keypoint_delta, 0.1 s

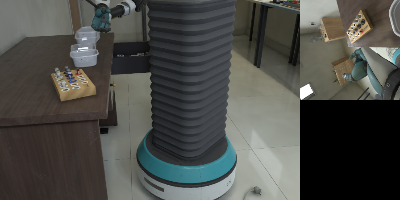R -189 184 1169, 49 -23 -84, -42 78 -46, 38, tips 15 10 125, 15 83 126, 6 44 74, -10 40 66, -21 39 60. Base. Camera 1141, -1 42 91, 100 3 0

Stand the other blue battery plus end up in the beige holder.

R520524519453472488488478498t500500500i500500500m500500500r500500500l500500500 B500500500
